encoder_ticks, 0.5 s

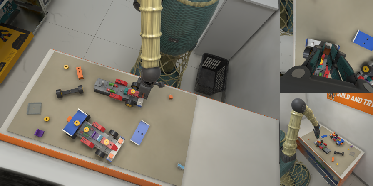R joints 155 0 18 124 -13 -34 122, 580 -83 135, -1 0 -100, 100 -9 -1, 19. Torso joints 604. Base. Camera 1020 -96 1083, -42 -1 -91, -26 96 11
3815,2048,2250,3459,1899,1667,3441,19,604,0,0,2048

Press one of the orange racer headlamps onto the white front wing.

3787,2061,2242,3426,1872,1662,3397,0,603,0,0,2048
